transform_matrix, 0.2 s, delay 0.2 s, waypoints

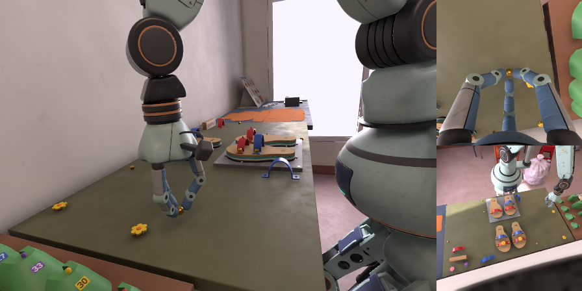R 358 275 48, 0 0 -100, 83 57 0, 13, tips 0 -15 147, 13 8 148, -12 7 147. Base. Camera 161 571 254, 33 -90 -29, -94 -32 -8
matrix: -0.565 0.825 0.003 0.358 0.825 0.565 0.004 0.275 0.002 0.004 -1.000 0.048; gripper: 0.013; thumb: 0.000 -0.015 0.147; index: 0.013 0.008 0.148; middle: -0.012 0.007 0.147
base: 0.000 0.000 0.000

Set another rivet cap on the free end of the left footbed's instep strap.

matrix: -0.272 0.962 0.004 0.368 0.962 0.272 -0.001 0.184 -0.003 0.004 -1.000 0.078; gripper: 0.009; thumb: 0.000 -0.014 0.146; index: 0.011 0.005 0.146
